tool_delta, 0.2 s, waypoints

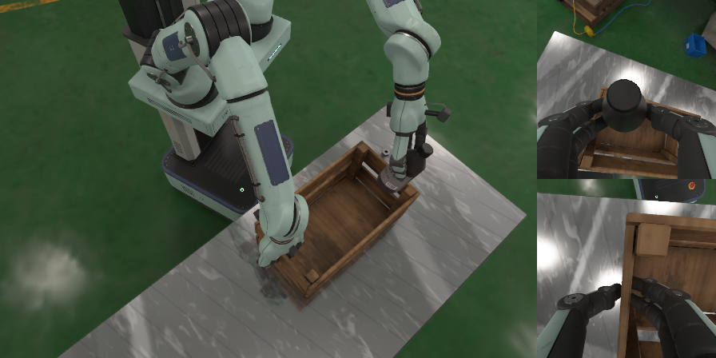R 26 969 274, 0 100 0, 77 0 64, 3, tips 0 -15 176, 15 11 177, -15 10 177. L 323 783 442, 17 89 -43, -52 -29 -80, 54, tips 0 37 176, 15 -40 178, -15 -39 178. Camera 1889, 0 89 46, 100 0 0

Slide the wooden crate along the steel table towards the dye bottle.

R497554498499500500497t500532482i500480490m500480490 L500500498503507516486t500479494i500518496m500518496
